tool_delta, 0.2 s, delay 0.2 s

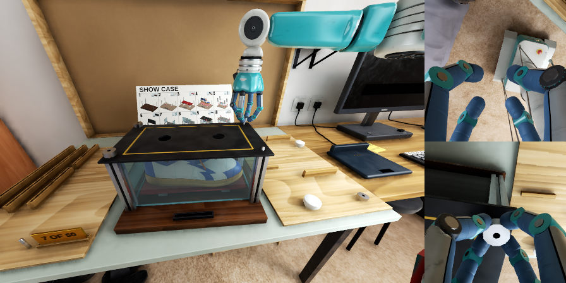R 100 146 424, 0 100 0, 85 0 -53, 17, tips 0 -14 123, 15 0 123, 0 17 123, -15 0 123. L -435 38 -23, 0 100 1, 1 -1 100, 34, tips 0 24 123, 24 0 123, 0 -24 123, -23 0 123. Base. Head -32 29. Camera 350, 0 48 88, 100 0 0

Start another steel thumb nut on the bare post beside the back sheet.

R500500508500500500485t500519488i473500482m500473482r527500481 L500500500500500500501t500500500i500500500m500500500r500500500 B500500500 E501500
